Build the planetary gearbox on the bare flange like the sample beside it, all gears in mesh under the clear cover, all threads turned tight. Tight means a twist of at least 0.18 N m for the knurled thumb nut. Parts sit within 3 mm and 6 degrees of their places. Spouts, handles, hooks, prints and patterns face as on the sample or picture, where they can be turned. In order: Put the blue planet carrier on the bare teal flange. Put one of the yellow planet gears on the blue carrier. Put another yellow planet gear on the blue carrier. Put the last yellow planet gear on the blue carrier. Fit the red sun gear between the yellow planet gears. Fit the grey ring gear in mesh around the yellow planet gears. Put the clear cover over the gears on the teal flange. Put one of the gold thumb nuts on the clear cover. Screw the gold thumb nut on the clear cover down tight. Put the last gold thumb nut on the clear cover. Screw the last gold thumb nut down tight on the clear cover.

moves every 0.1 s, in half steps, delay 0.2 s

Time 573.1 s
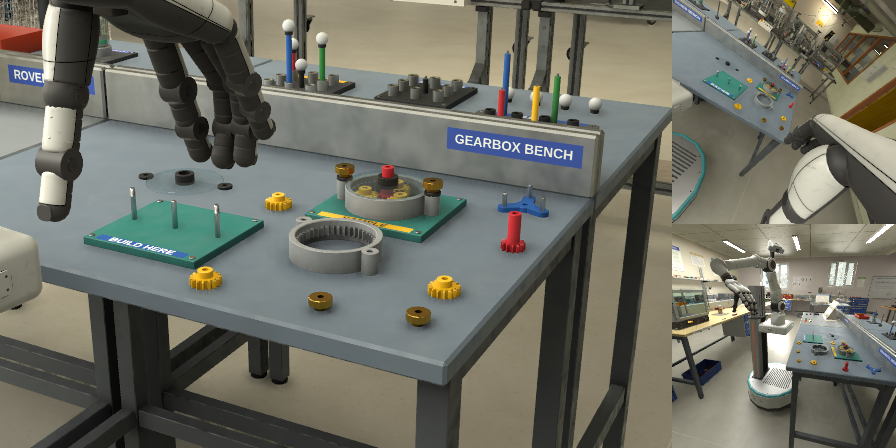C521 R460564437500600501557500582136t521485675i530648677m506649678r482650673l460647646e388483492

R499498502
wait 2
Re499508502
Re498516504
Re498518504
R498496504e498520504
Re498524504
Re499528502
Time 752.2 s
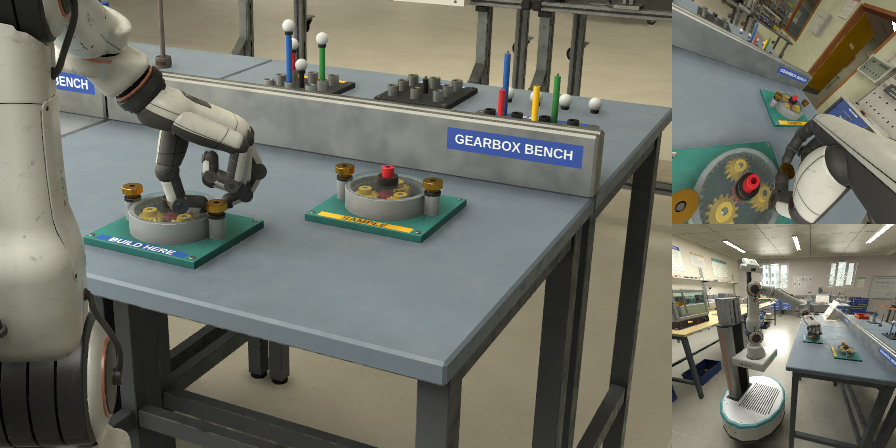C521 R458624571506600501595494531006t526548654i527587656m509564589r485561579l469559572e432530456

R504498486499514502500
R504498486501514503500
R504498486501514503500t501519491
R502498496500500500500
hold
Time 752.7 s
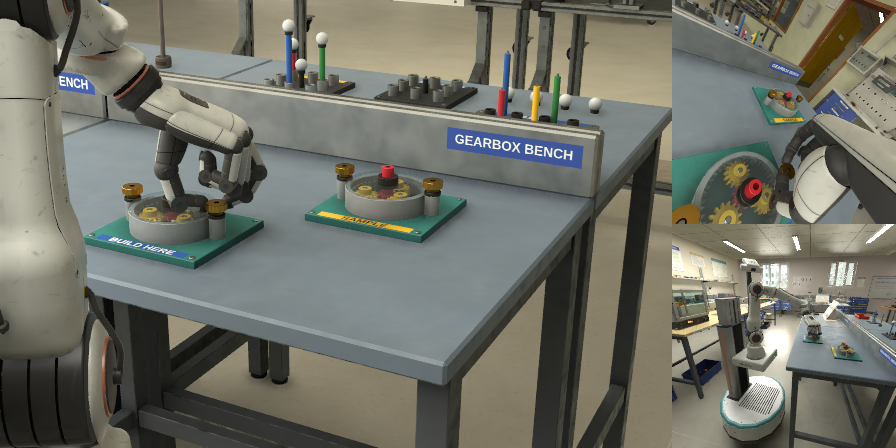C521 R458624571506600501598494521006t526548653i527587656m509564589r485561579l469559572e432530459

hold
hold
hold
R505498485501514503500
R506498478500528504500
R506500478498534504500
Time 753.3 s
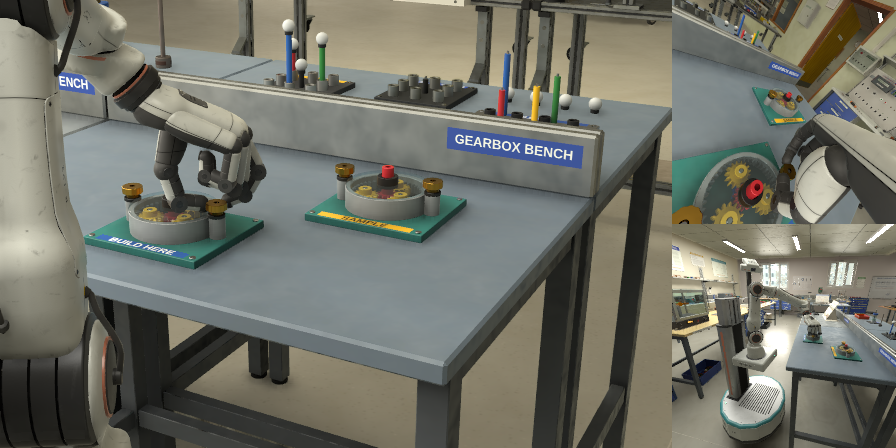C521 R458624572506600501597494522006t524548653i527586655m509564589r485561579l469559572e431530460

R503500479499534502500
R500496496500490500500
hold
R502496492
hold
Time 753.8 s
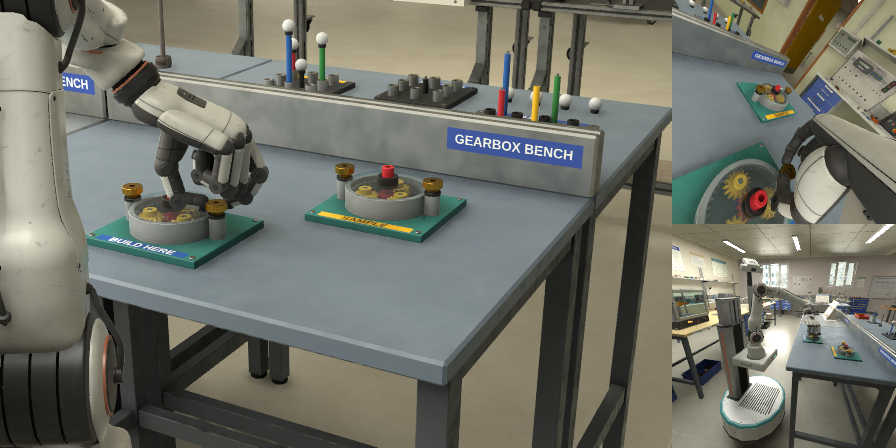C521 R458624572505600500599495509005t523548653i527586655m509564589r485561579l469559572e431530464

hold
R503498484502514501500
R504498478502526501500
R504498478499520502500
hold
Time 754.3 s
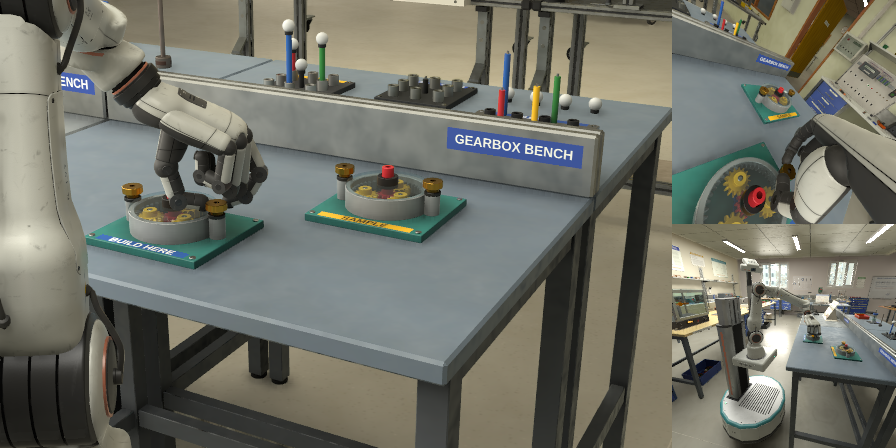C521 R458624572505600501600494506006t524548654i527586655m509564589r485561579l469559572e431530464

R500496496500498500500
hold
hold
R502496492502504501500
hold
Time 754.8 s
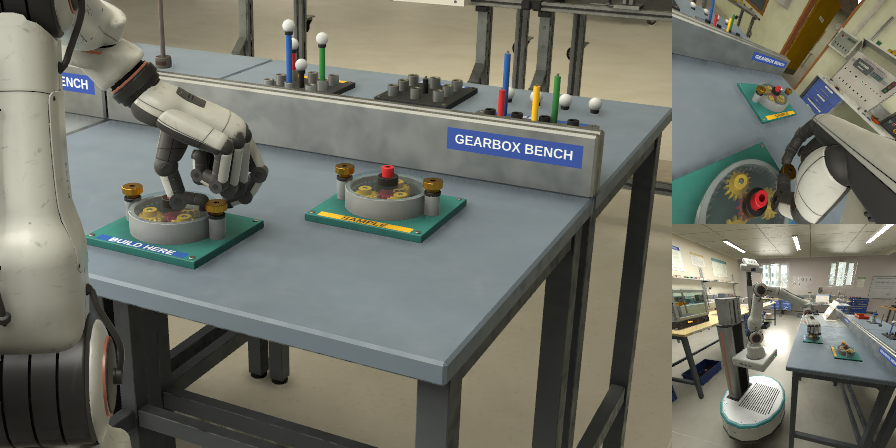C521 R458624572506600501600494504005t523548653i527586655m509564589r485561579l469559572e431531466

R502496490t503513494i501488494
R504498482499498502500t501504498i500496498
R505498476499494502500t500499500i500501500
R505500476499494502500t500499500i500501500
R502500481500496500500t499500499i500501499
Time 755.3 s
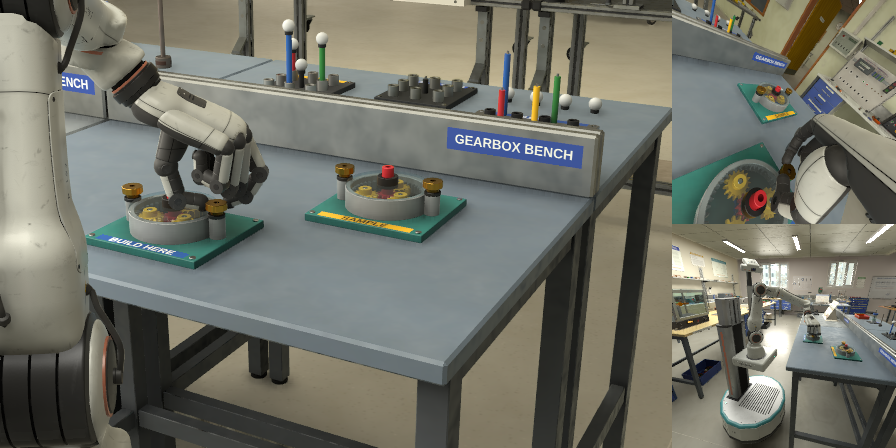C521 R458624572505600501600495505007t523547654i527587656m509564589r485561579l469559572e431531465

R500502491500496500500t499500499i500500499
Rt499495501i499505500m500499503r500499502l500499502
Rt499492501i498507500m500499508r500498506l501498505
Rt500492500i497507500m500499508r500498505l502496506
Rt501497499i498503500m500500509r500498508l501498507
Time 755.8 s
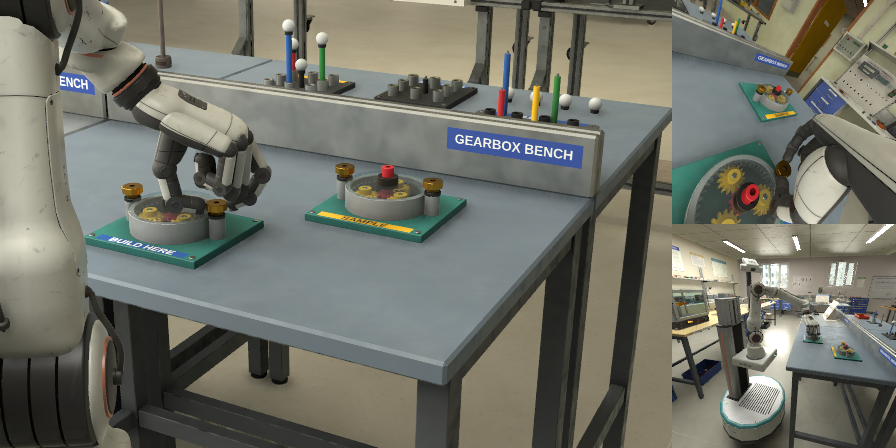C521 R458624569505600501599495509015t523542655i526592656m509563591r486560581l468559573e431530462

Rt501500500i499500501m500499508r500500505
Rm500499507r500501505l500500504
Rr500500503
R501500498l501500502
Rr500499502l501500502
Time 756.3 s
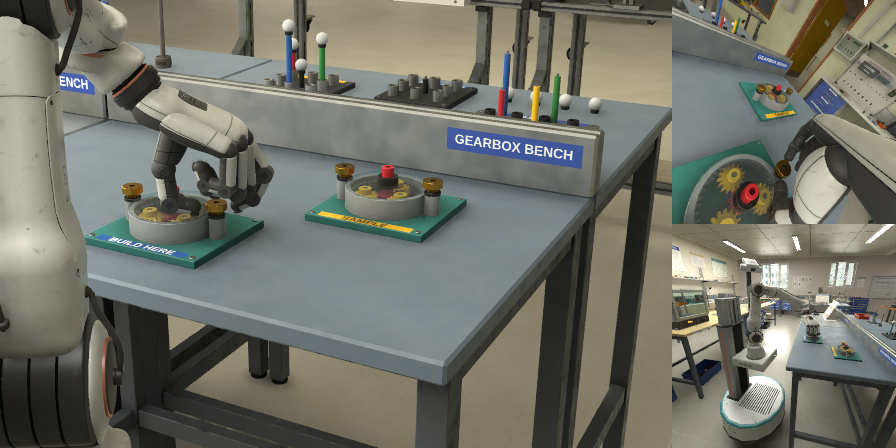C521 R458624569505600501599495509021t524537655i524597657m509562605r486559590l469556582e431530462

Rr500499502
Rt500499500
R501486498t499493502i499506501
R502464496t497486512i497511512
R504440495t498486518i498515521
R505428494t502490517
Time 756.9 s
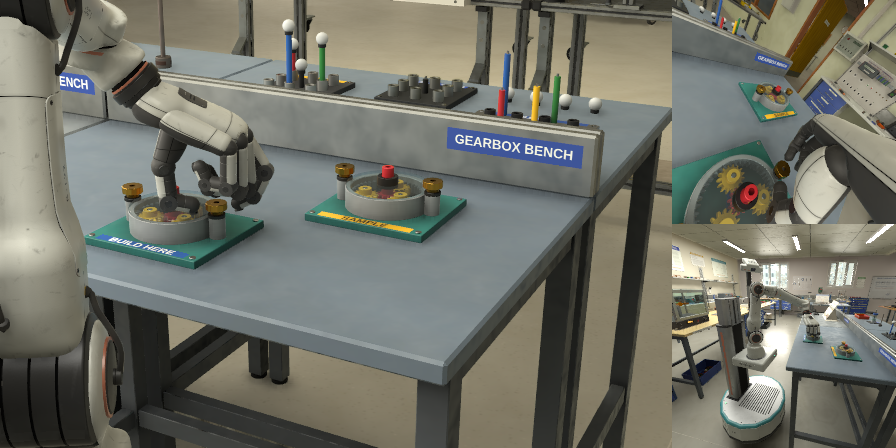C521 R458622569505600501599495509026t523533656i523600658m509562605r486557593l470556584e431530461

R514418484t501497510
R527418470
R535424461t501501500
R538440460t500499500
R534454465t499498500
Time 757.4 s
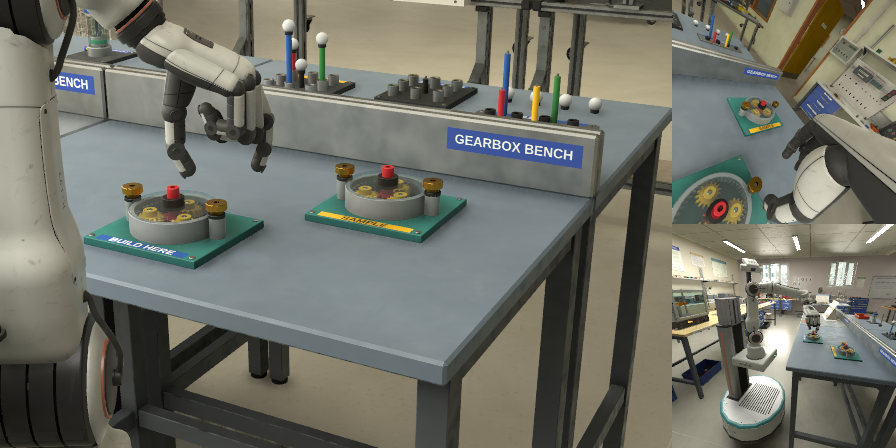C521 R462602565505600501599495509045t522521677i522613678m509562605r486557593l470556584e432530454

R527464470
R517476482
Rt499500500
hold
hold
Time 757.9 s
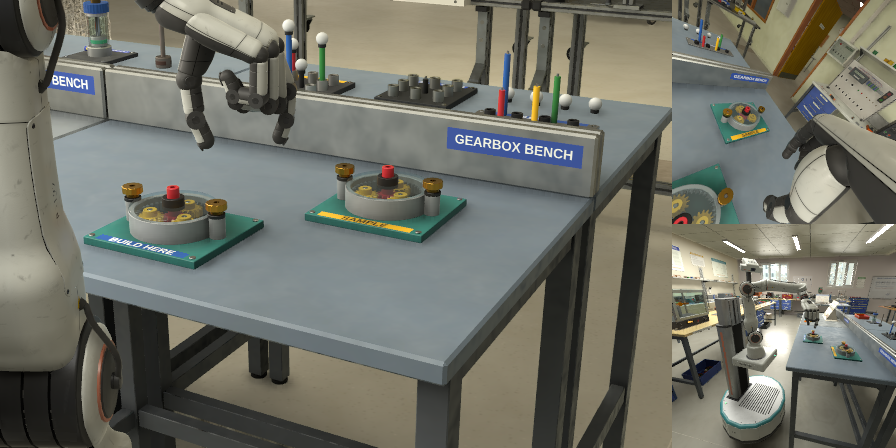C521 R469592558505600501599495509046t522520676i522613678m509562605r486557593l470556584e432530445

R501500498
hold
hold
hold
hold
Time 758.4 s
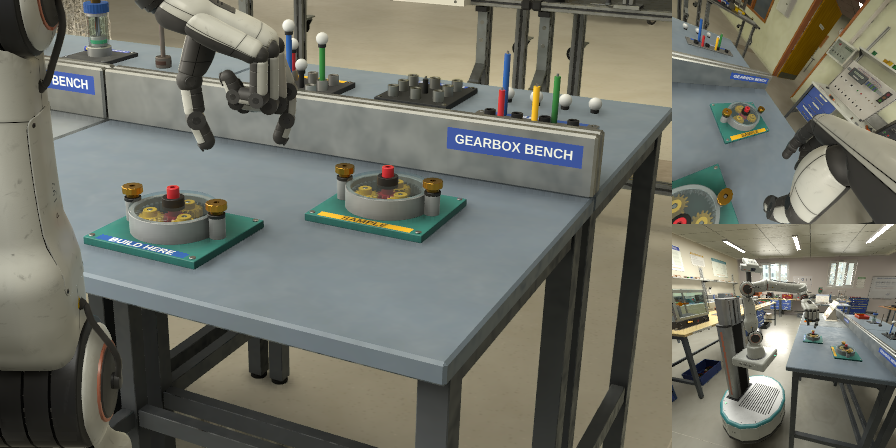C521 R469592558505600501599495509046t521520676i522613678m509562605r486557593l470556584e432530445

hold
hold
hold
hold
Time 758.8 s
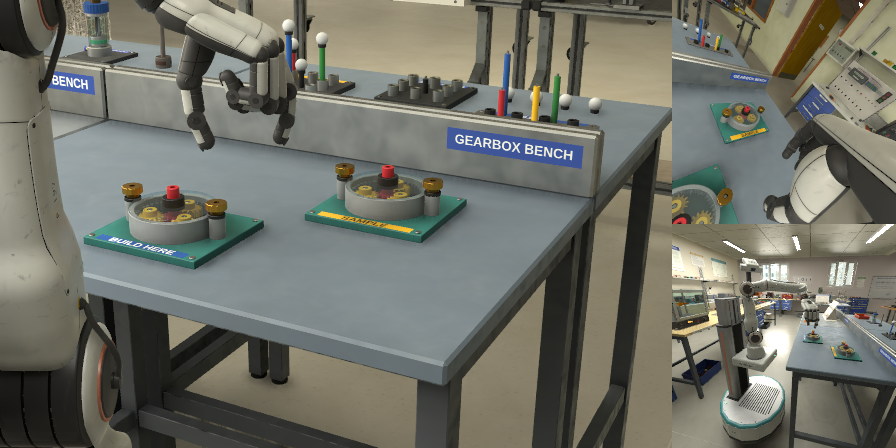C521 R469592558505600501599495509046t521520676i522613678m509562605r486557593l470556584e432530445

hold
hold
hold
hold
R501498498
done
